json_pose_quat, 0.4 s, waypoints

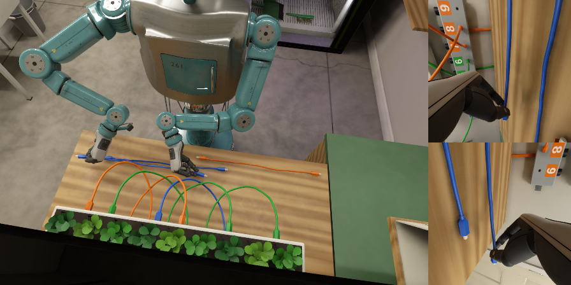R 455 -344 62, 11 -76 -64, 99 16 -2, 0, tips 15 37 124, 16 57 125, 6 45 65. L 455 67 58, 13 75 -64, -99 16 -1, 0, tips 15 -36 125, 16 -53 126, 6 -45 63. Base. Camera 765 155 975, -44 -3 -90, -14 99 3
{"right": {"position": [0.455, -0.344, 0.062], "rotation": [0.317, 0.583, 0.693, -0.282], "gripper": 0.000, "thumb": [0.015, 0.037, 0.124], "index": [0.016, 0.057, 0.125], "middle": [0.006, 0.045, 0.065]}, "left": {"position": [0.455, 0.067, 0.058], "rotation": [0.324, -0.591, 0.688, 0.271], "gripper": 0.000, "thumb": [0.015, -0.036, 0.125], "index": [0.016, -0.053, 0.126], "middle": [0.006, -0.045, 0.063]}, "base": [0.000, 0.000, 0.000]}

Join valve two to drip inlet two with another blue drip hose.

{"right": {"thumb": [0.015, 0.042, 0.123], "index": [0.017, 0.052, 0.124]}, "left": {"thumb": [0.016, -0.053, 0.120], "index": [0.019, -0.038, 0.120]}, "base": [-0.017, 0.056, 0.000]}
